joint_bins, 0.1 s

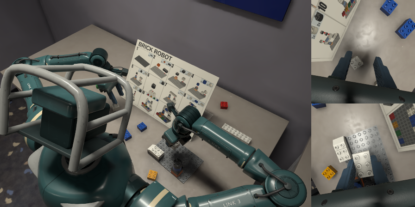R joints 106 43 -92 129 -78 73 8, 334 -68 102, 6 29 -96, 98 -19 0, 31. L joints 109 76 -97 125 107 -84 -26, 362 263 100, 7 -25 -97, -97 -25 0, 45. Torso joints 259. Base. Camera -72 -341 856, 50 44 -74, 64 -76 -2

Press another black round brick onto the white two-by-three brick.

126 120 128 132 125 125 133 49 125 129 128 115 124 123 116 104 128 128 128 128
